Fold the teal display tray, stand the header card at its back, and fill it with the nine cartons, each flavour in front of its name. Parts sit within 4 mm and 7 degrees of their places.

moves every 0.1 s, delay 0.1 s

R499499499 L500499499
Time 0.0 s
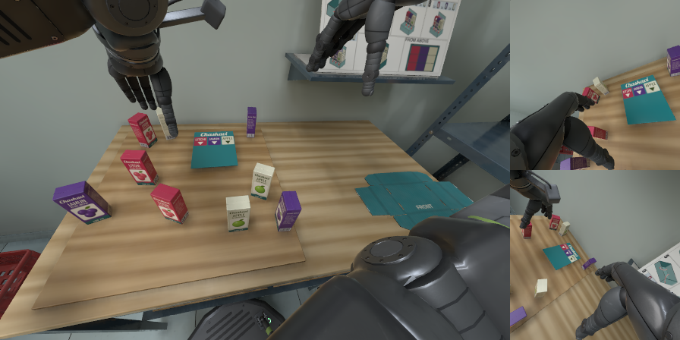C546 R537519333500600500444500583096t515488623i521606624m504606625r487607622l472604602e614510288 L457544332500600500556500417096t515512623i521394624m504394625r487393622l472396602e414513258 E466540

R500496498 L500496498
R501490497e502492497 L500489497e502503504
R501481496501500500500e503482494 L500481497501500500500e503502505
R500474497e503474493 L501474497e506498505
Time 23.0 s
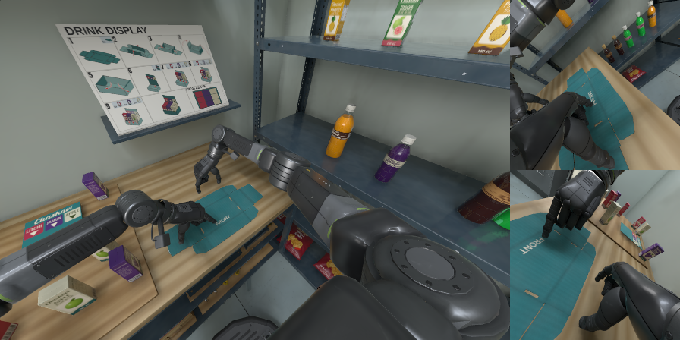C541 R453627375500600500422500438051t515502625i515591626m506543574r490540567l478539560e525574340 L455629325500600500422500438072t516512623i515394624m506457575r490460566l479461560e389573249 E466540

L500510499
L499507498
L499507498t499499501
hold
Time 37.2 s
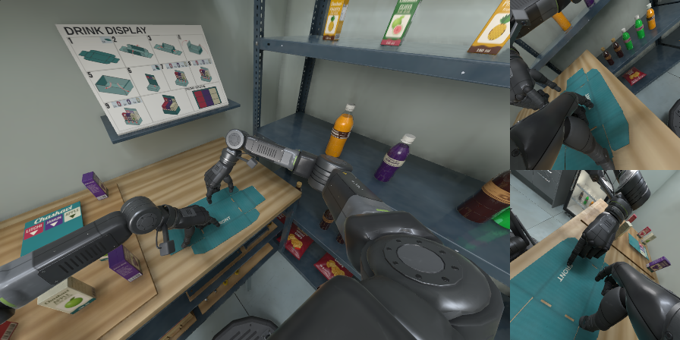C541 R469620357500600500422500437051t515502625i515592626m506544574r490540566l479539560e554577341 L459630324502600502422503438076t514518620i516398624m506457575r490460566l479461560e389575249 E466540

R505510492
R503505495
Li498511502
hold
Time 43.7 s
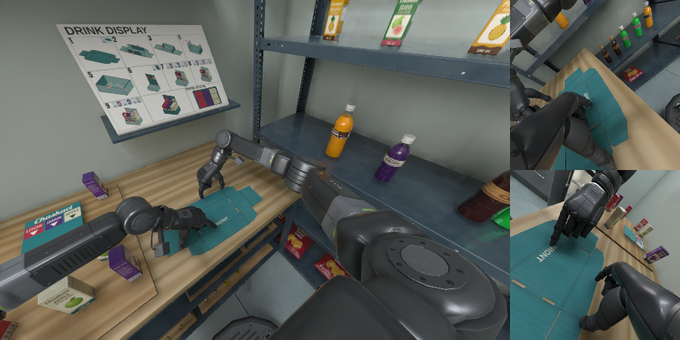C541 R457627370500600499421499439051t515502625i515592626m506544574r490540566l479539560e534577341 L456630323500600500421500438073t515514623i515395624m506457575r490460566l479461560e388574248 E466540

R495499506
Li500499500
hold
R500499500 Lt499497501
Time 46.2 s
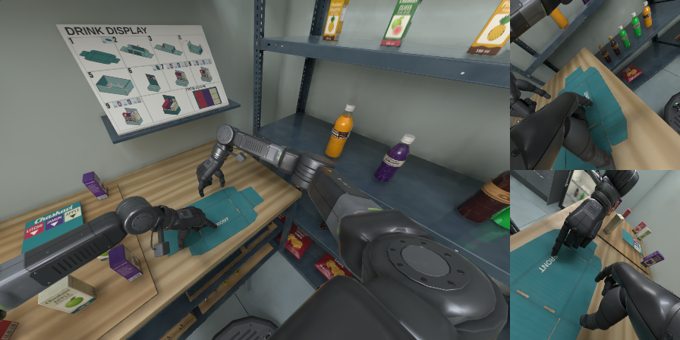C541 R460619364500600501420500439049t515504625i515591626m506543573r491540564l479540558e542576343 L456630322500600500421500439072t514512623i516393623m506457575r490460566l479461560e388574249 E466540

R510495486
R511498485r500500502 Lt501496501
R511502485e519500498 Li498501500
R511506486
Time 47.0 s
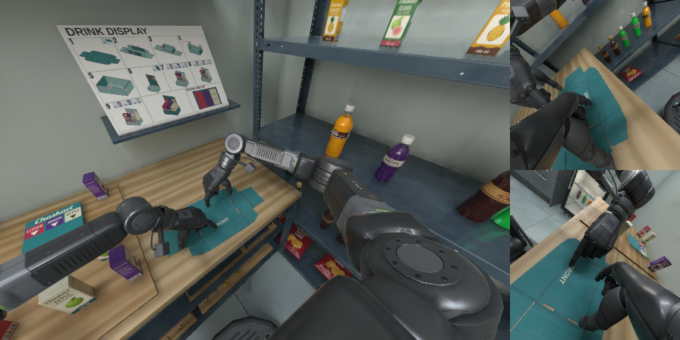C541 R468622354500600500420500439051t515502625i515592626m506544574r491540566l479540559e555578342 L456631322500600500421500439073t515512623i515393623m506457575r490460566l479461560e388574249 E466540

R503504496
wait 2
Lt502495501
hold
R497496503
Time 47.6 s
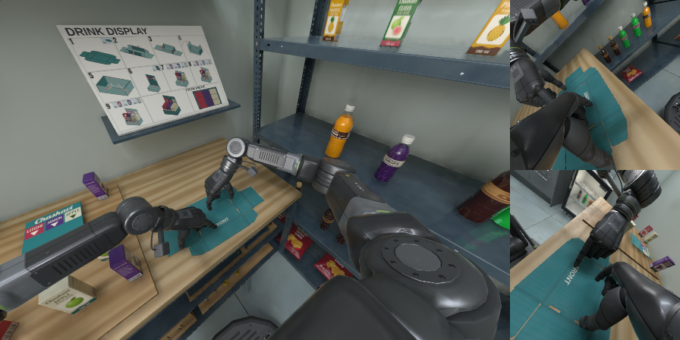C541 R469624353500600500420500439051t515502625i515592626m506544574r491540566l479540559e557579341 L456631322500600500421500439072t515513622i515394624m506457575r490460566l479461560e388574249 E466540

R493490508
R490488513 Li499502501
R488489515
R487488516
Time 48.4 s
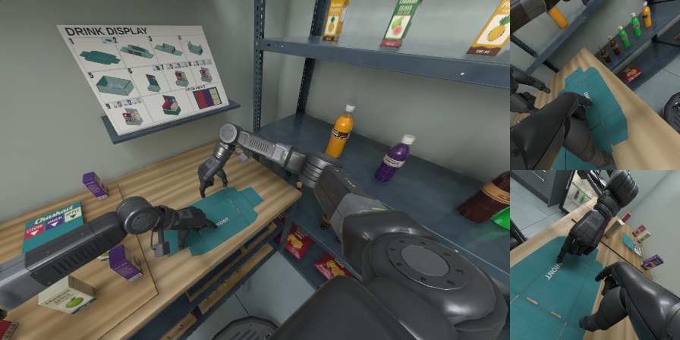C541 R463615361500600500421500439051t515502625i515592626m506544574r491540566l479540559e548575343 L456631322500600500421500439072t515512623i515393623m506457575r490460566l479461560e388574249 E466540

R530501462e545502493 L500493499
R533508456e547502490 L495489505
R534510454e547502487 L487491515t500501500
R533511454e543500486 L481495522t499504500i501499500
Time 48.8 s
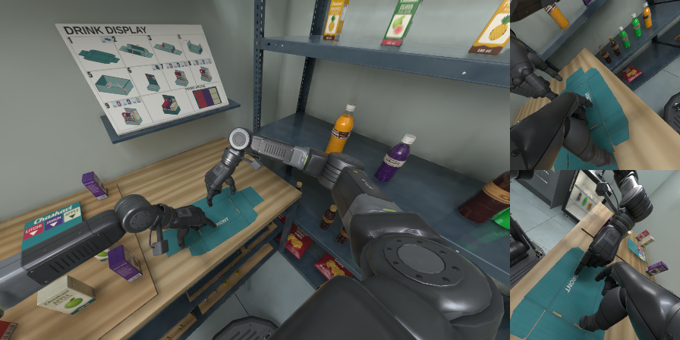C541 R474614347500600501420500439051t515502625i515592626m506544574r491540566l479540559e563575340 L455628323500600500421500439067t516508623i514396624m506457575r490460566l479461560e388572248 E466540

R531512457 L479498525
R525515465 L483502519
R518519475 L491509509
R511519484 L498512501
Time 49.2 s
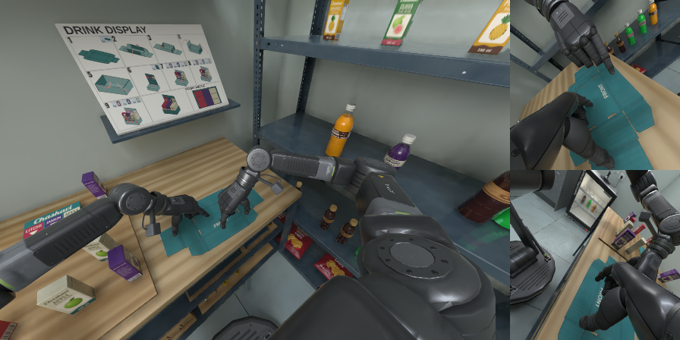C541 R487620330500600501420500439051t515502625i515592626m506544574r491540566l479540559e579575334 L447628332500600500421500438071t515512623i515395624m506457575r490460566l479461560e390572251 E466540

R506515491 L500511499
R502510496 L500508498i500499500
L499508498
hold
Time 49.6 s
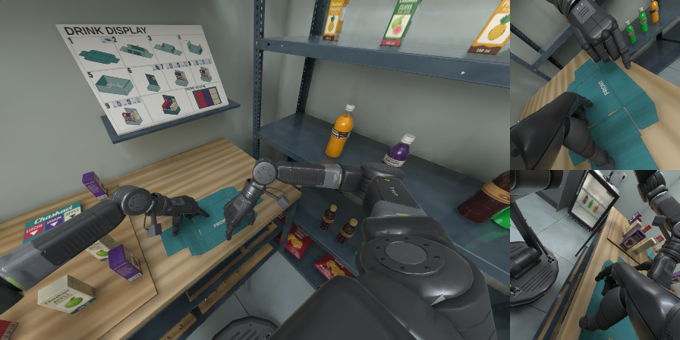C541 R490626326500600500420500439051t515502625i515592626m506544574r491540566l479540559e583576332 L447630334500600500421500438073t515513623i515395624m506457575r490460566l479461560e391574252 E466540

hold
R500506499
R500511498500501500500 Lt500497501i501498499
R499512500
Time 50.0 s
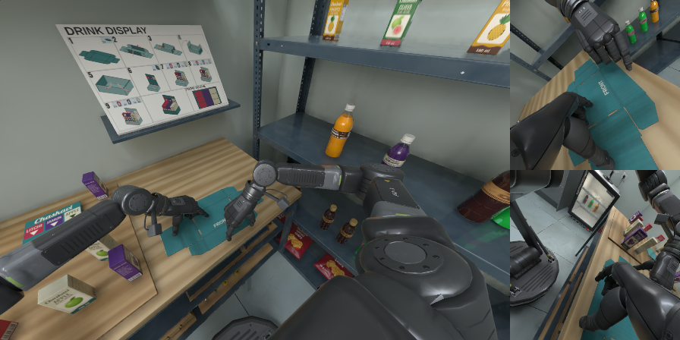C541 R490628326500600500420500439051t515502625i515592626m506544574r491540566l479540559e583576332 L447630334500600501421501438073t515514622i515396624m506457575r490460566l479461560e391574252 E466540

R497508503 Li501497499
R495507506t500501500i500499500 Lt500496501
R494506509t499511500i500489500m500500498r499501498l500500499
R494504509t499521500i500480500m500500497r500500497l500500497 Li501497499
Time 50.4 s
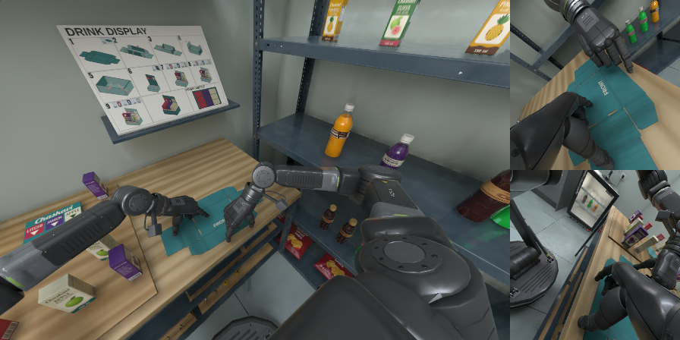C541 R489630327499600500420499440052t518501625i516592626m506544574r491540566l479540559e582578333 L446630334500600501421501438073t514513623i515395624m506457575r490460566l479461560e391574253 E466540

R497501506t498525499i500476499m500500497
R498498504t499515499i500484499m500500497r500500497l501500497
R498495504t499496500i499501500m500500497r500500497l501501498 Lt500496501
R497489505t498481500i498517500m500500497l501501498
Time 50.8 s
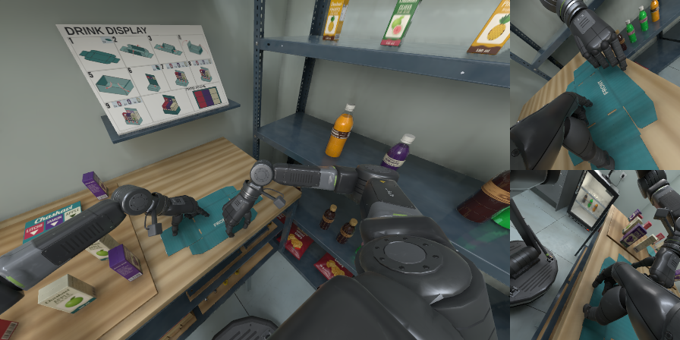C541 R488629328500600500420500440022t517522624i517574626m506544571r490540563l479540557e581578333 L447630334500600500421500438073t515513623i515394623m506457575r490460566l479461560e391574252 E466540

R495486506t498482500m500500497r500501498l500501498
R495490504m500500501r500501500l500499501 Li502499500
R498496501t500495499i500504499m500500506r500500504l499500503 Lt499495501
Rt500498500l500500503
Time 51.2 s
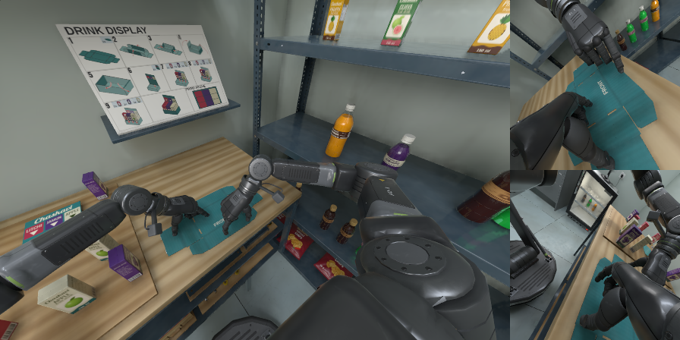C541 R487625330500600500420500440049t515504624i515591626m506544568r491541561l479540555e580577334 L447630334500600500422500438073t516513623i514394623m506457575r490460566l479461560e391574252 E466540

R500499500i500501500m500500505r500500504l500500503 Li503499500
hold
Li503500500
Rl500499501
hold
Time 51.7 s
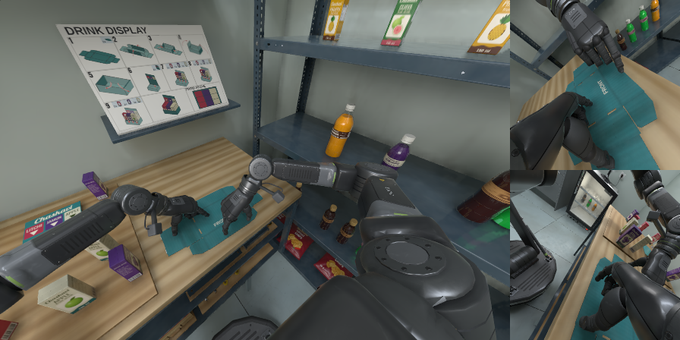C541 R487625330500600500420500440051t515502624i515592626m506544574r491540565l479540559e580577334 L446630334499600500422500438072t516512623i515393623m506457575r490460566l479461560e391574252 E466540

Lt498496500i502501501
Li502502501
hold
Lt497495501
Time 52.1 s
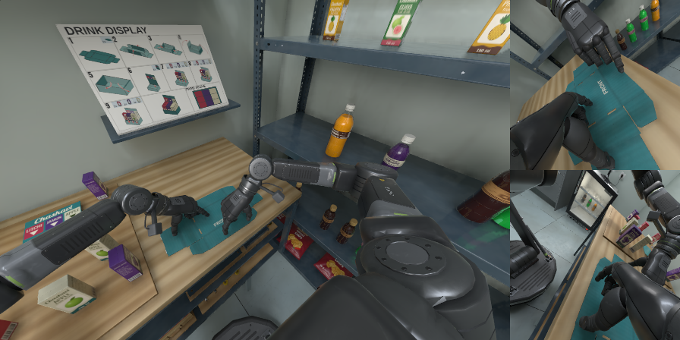C541 R487625330500600500420500440051t515502624i515592626m506544575r491541565l478539559e580577334 L446630334499600500422499438073t516512622i515393623m506457575r490460566l479461560e391574252 E466540

Li502503501
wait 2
Li502503501
hold
Lt497494501
Li502504502
Li502506502
Li502508503
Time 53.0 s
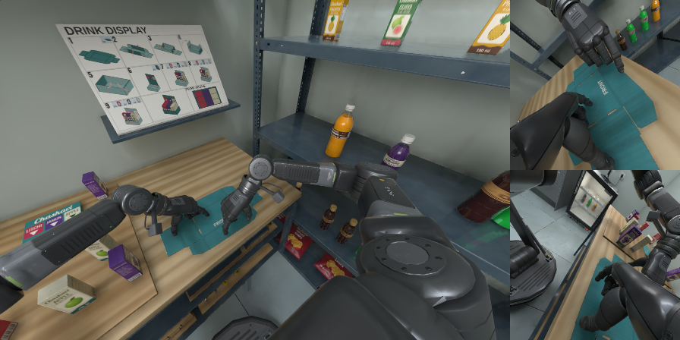C541 R487625330500600500420500440051t515502624i515592626m506544575r491541565l478539559e580577334 L446630334500600500422500438073t516513622i515393623m506457575r490460566l479461560e391574252 E466540

Li502510503
Li502511503
Lt496495501i502512503
Li502512503
Li502513504
hold
Li502513503
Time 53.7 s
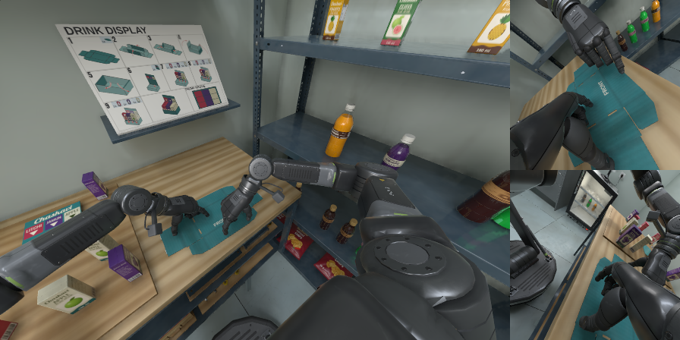C541 R487625330500600500420500440051t515502624i515592626m506544575r491541565l478539559e580577334 L447630334500600501422501438073t515514622i515396624m506457575r490460566l479461560e391574252 E466540

Lt497494501
Lt497493501
hold
hold
Lt498495501
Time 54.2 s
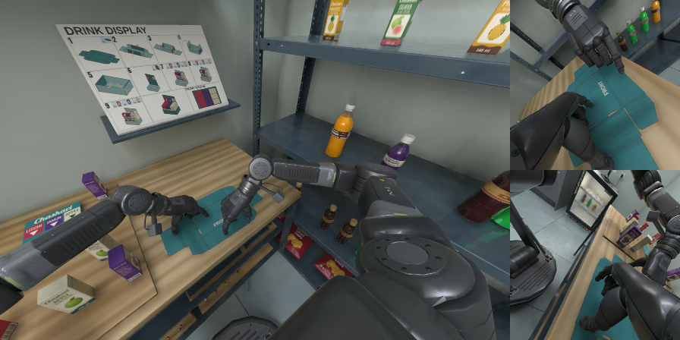C541 R487625330500600500420500440051t515502624i515592626m506544575r491541565l478539559e580577334 L447630334501600501422501438070t514512622i515398624m506457575r490460566l479461560e391574252 E466540

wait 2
R499500496t500502498i500496496 Lt499495501
R498501493t500507493i500490488
R497503489500499500500t501512484i501488482
R496504486500498500500t501511484i501491486
R494505486t500504491i501497493
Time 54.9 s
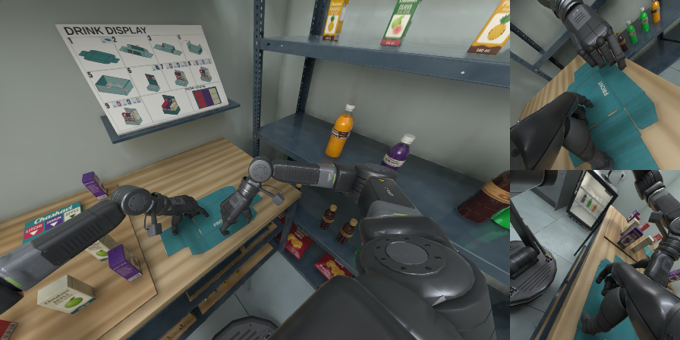C541 R486626327500600500420500440038t515510618i515581615m506544575r491541565l478539559e580577334 L447630334501600501422501438070t514512622i516398624m506457575r490460566l479461560e391574252 E466540

R492506487500499500500t499500498i499500500
R490506488t500504499i500496499m500500498l501500499 Lt499495501
R489506489t500502498i500500499m500500499l501500500
R489505490t500504499i500497499
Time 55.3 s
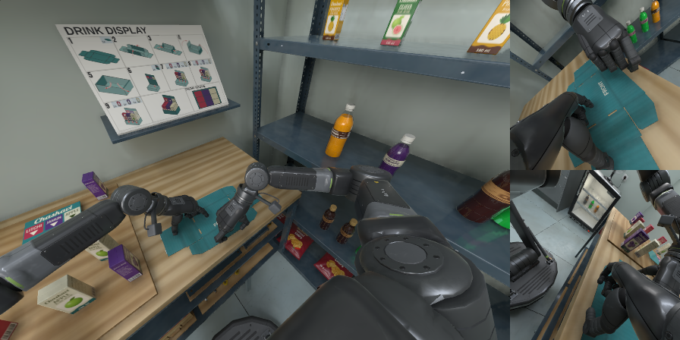C541 R484629322500600500421500438031t515515609i516577608m506544574r491541565l479539559e577580334 L447630334501600501422501438070t514512622i516398624m506457575r490460566l479461560e391574252 E466540

R490505491t500499499i500502500m500500501l500500501 Lt500495501
R491504492 Li501511503
R493504494e494501502
R495507496
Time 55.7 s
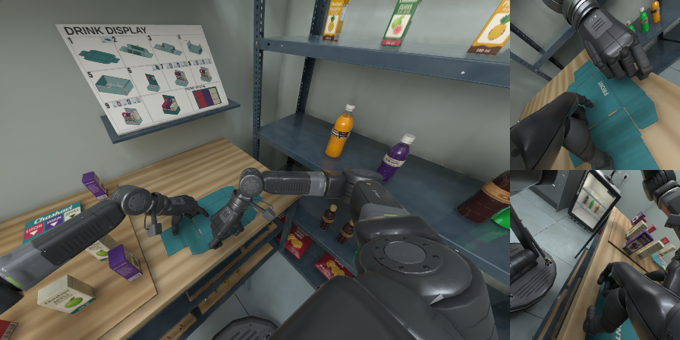C541 R480631318500600500421500438028t516517607i516577607m506544574r491541566l479539560e574582334 L447630334501600501421501438070t515512622i516398625m506457575r490460566l479461560e391574252 E466540

R498510499
R498509501
R497505503
R496504505
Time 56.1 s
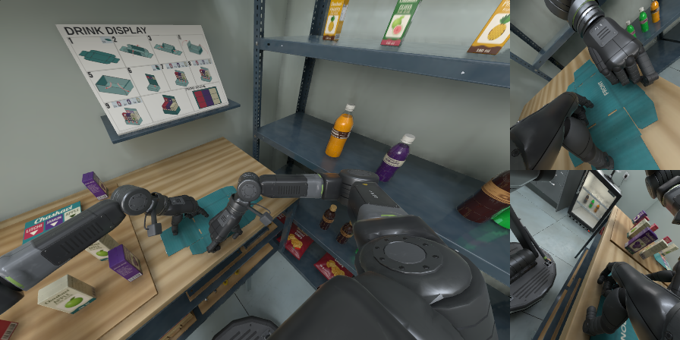C541 R479634318500600500421500438029t516517607i516577607m506544574r491541566l479539560e572583334 L447630334500600501421501438070t515512622i515398625m506457575r490460566l479461560e391574252 E466540

R495504507 Lt501496501
R494503507
R494503507i499500501
R496503505t498499500 Lt502496501
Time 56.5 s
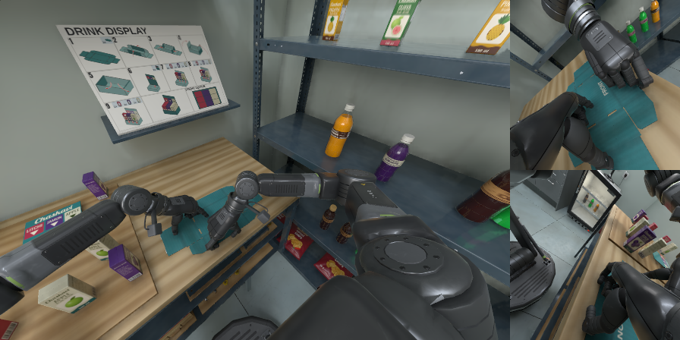C541 R477634320500600500421500438028t517517606i516577607m506544574r491541566l479539560e571584335 L447630334500600501421501438069t514512622i515398625m506457575r490460566l479461560e391574252 E466540

R496502506
R496500506i498501501 Li502510502
R496498506t497499500i498502501
R496495505 Lt503497500
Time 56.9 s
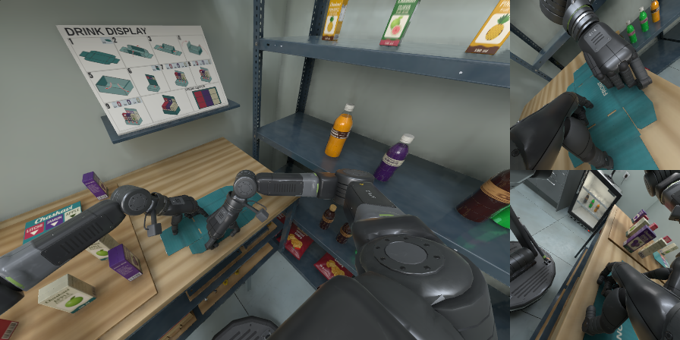C541 R476634320500600500422500438028t517517607i517576607m506544574r491541566l479539560e569584336 L446630334500600501421501438069t514511623i514399625m506457575r490460566l479461560e391574253 E466540

R496493505t497499500
R496491505i498503501
R495490506
R494490506i497503500 Lt503496501i504510502
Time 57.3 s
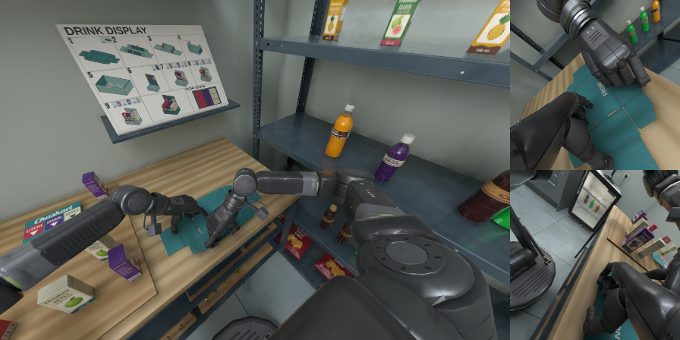C541 R476632321500600500422500438029t515516607i517576608m506544574r491541566l479539560e569583336 L446630334500600501422501438069t515512622i514399625m506457575r490460566l479461560e391574252 E466540

R494491506t499499500i497504500
R495494505
Ri497504500
Lt503497501
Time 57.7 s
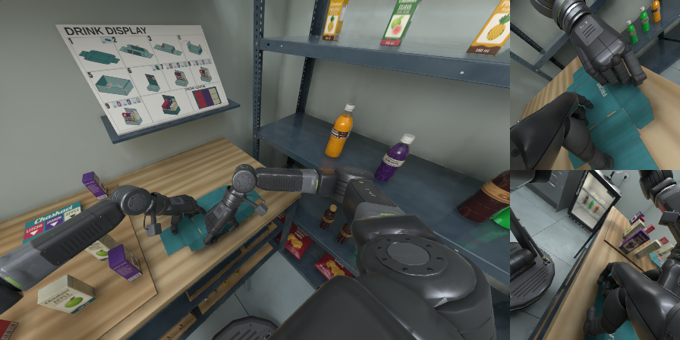C541 R476629322500600500422500437029t515516607i516576608m506544574r491541566l479539560e569582336 L446630334501600502422501438068t515511622i515400625m506457575r490460566l479461560e391574252 E466540

hold
Rt500499500i497504501
Rt501500500 Li504508503
Ri497505501
Li504508502
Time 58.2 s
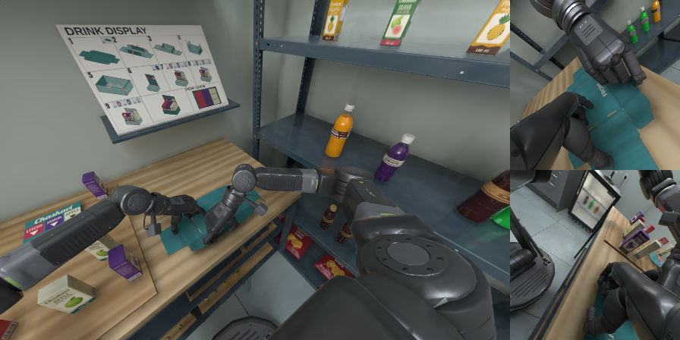C541 R476629322500600500422500437029t515516607i516576607m506544574r491541566l479539560e569582336 L446630334501600502422501438067t515511623i515401625m506457575r490460566l479461560e391574252 E466540

Lt504497501
Li504507501
Li503506502
Li503507502
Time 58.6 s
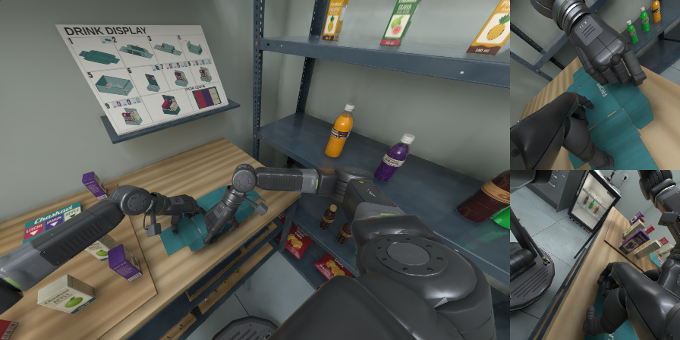C541 R476629322500600500422500437029t516516607i516577607m506544574r491541566l479539560e569582336 L446630334501600502422502438067t515511623i516401625m506457575r490460566l479461560e390574252 E466540

Ri497505501
hold
Li503506501
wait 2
Ri497506501 Lt504498500
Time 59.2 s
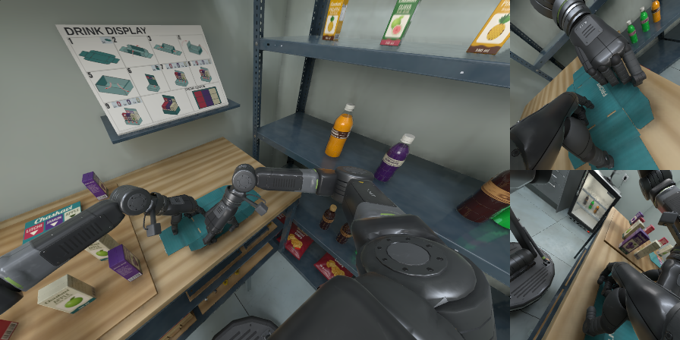C541 R476629322500600500422500437029t516516607i516577607m506544574r491541566l479539560e569582336 L446630334501600502422502438067t515511623i516401625m506457575r490460566l479461560e390574252 E466540

hold
Li503507502
Lt504498501i502508502
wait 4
Ri497506502
hold
hold
hold
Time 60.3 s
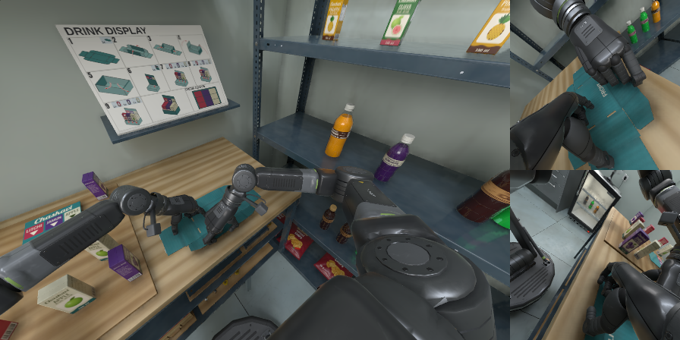C541 R475629322500600500422500437030t516516607i516577608m506544574r491541566l479539560e569582336 L446630334501600502421502438067t515511623i515401625m506457575r490460566l479461560e390574252 E466540

hold
Lt503497500
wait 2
Lt505497501
hold
R495497504500501500500 Lt504497501
R495494505500500500500
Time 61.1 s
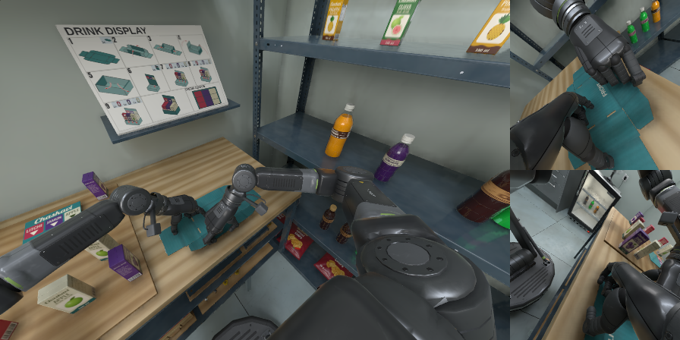C541 R475629322500600500422500437030t516516607i516577608m506544574r491541566l479539560e569582336 L446630334501600502421502438067t516511622i515401625m506457575r490460566l479461560e390574252 E466540

R494491507500499500500
R493490508
R493493507501501500500i497505501
hold
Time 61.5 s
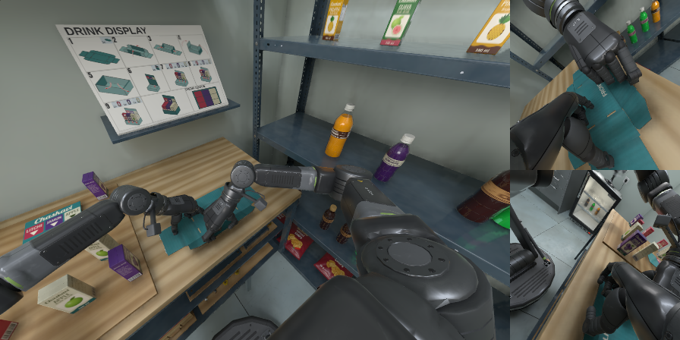C541 R475627323500600499424500436030t516516607i516578608m506544574r491541566l479539560e567582337 L446630334501600502421501438067t516510623i515401625m506457575r490460566l479461560e390574252 E466540

Lt503497500
R496500503
hold
Ri497504501 Lt504497501
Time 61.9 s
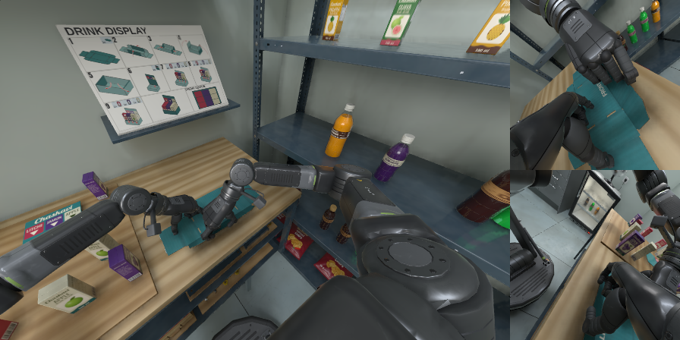C541 R474626323500600500423500436030t516516607i516578608m506544574r491541566l479539560e567581337 L446630334501600502421501438067t516510623i515401625m506457575r490460566l479461560e390574252 E466540

R502497502
R511490502t499501499 Lt503497501
R519488510t499501500i498501500
R522490525i500497499
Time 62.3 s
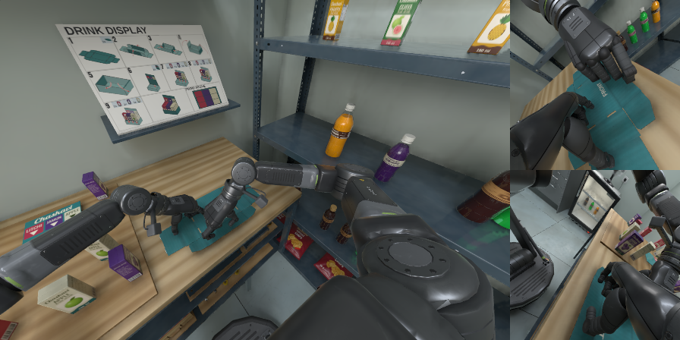C541 R476624324500600500423500436031t516516607i515582609m506544574r491541566l479539560e570580337 L447630334501600501421502438067t517510623i516401626m506457575r490460566l479461560e391574252 E466540

R514495539t500499500i500496499
R501499548i501496499 Li501508502
R485501549e473500510 L500503496
R472503547e460501512 L500493495
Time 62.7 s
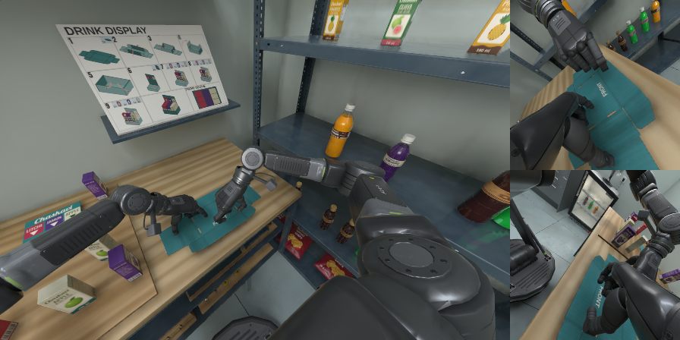C541 R482622336500600500423500437030t515517607i516579608m506544574r491541566l479539560e572578337 L446630334501600501421501438066t517510623i516401625m506457575r490460566l479461560e391574252 E466540

R465503544e451501512 L505489490
R463503542e447499509 L512490483500499500500t498503500i500501500
R461503540 L518495476500498500500t497504500i499490498
R459503537 L519497475500498500500t497504500i499487497
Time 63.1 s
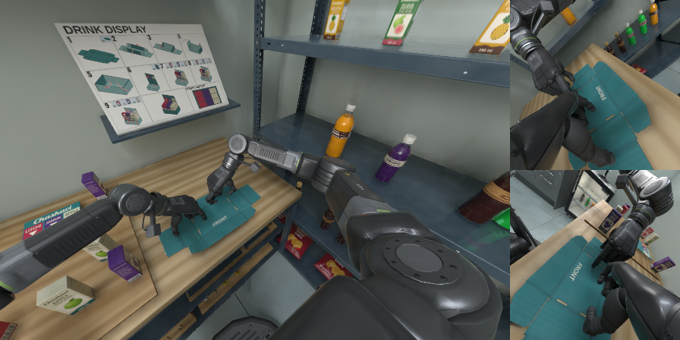C541 R471623355500600499423499437029t516516607i516577608m506544574r491541566l479539560e554578341 L448627331500600500421500438060t519508623i517408627m506457575r490460566l479461560e390572250 E466540

R456506524 L515501481i499489497
R454508507 L507505490
R457509494 L502507496
R465509488 L500508499
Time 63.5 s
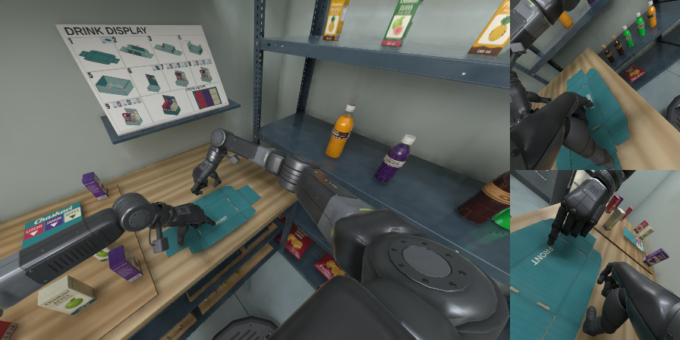C541 R452627368500600499423499437029t516516607i516577608m506544574r491541566l479539560e529576340 L455628323500600500423500437071t515512623i516395624m506457575r490460566l479461560e388573248 E466540

R476509489 L500509499e501502501
R488510493 L501509499
R496508496 L501508499
hold
